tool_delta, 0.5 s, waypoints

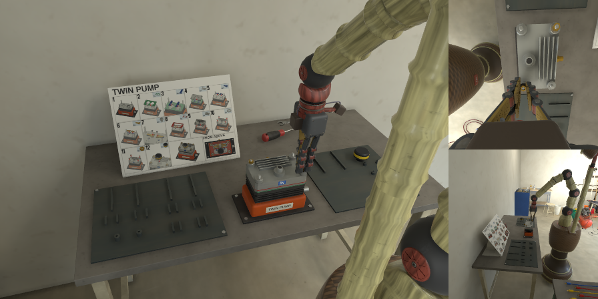R 220 608 774, 0 100 0, -27 0 96, 12. Base. Camera 1582, 0 59 81, 100 0 0

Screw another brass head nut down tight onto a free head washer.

R495506500500499633495 B500500500
